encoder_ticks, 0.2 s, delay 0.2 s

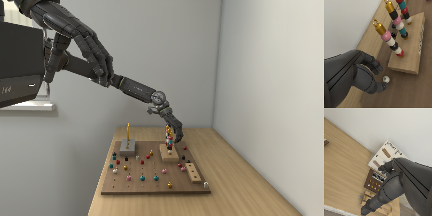R joints 142 81 -117 128 -96 79 -133, 434 -308 378, 0 0 -100, 100 0 0, 81, tips 13 -10 103, 18 89 104, 3 90 105, -11 90 102, -24 88 86. L joints 54 61 -73 67 -76 38 140, 571 408 46, 0 0 -100, -86 50 0, 25, tips 13 -20 105, 20 -58 106, 5 -58 105, -8 -34 56, -18 -33 50. Torso joints 812. Base. Camera 608 -711 416, -8 98 -20, 100 9 3
3660,2969,720,3502,959,2945,533,81,13,-10,103,18,89,104,3,90,105,-11,90,102,-24,88,86,2668,2737,1219,2805,1188,2485,3639,25,13,-20,105,20,-58,106,5,-58,105,-8,-34,56,-18,-33,50,812,0,0,2048

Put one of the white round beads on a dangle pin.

3659,2968,720,3501,959,2945,533,81,13,-10,103,18,89,104,3,90,105,-11,90,102,-24,88,86,2658,2728,1218,2792,1191,2473,3631,25,13,-20,105,20,-58,106,5,-58,105,-8,-34,56,-18,-33,50,812,0,0,2048
